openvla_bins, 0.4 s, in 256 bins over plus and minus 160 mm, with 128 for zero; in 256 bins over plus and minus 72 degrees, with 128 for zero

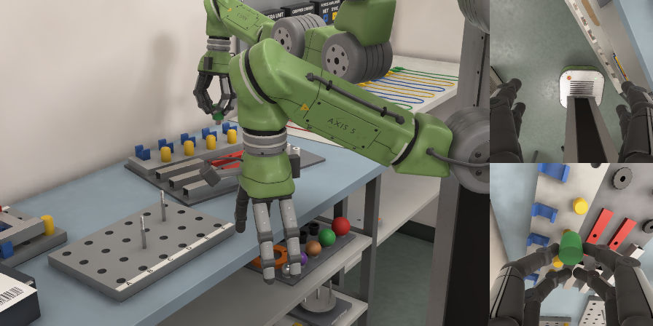R -79 -136 1604, -8 97 21, 86 17 -47, 25, tips 18 -21 147, 18 20 147, -18 9 143, -18 -7 143. L 30 120 905, 2 93 38, -26 -36 90, 126, tips 18 74 147, 18 -74 147, -18 -74 147, -18 74 147. Base. Camera 606, -2 -93 -38

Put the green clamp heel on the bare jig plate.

71 146 71 128 117 123 21 128 127 128 128 130 128 128 129 129 128 127 128 128 128 128 128 128 128 255 128 128 128 128 128 128 128 128 128 128 128 128 128 128 128
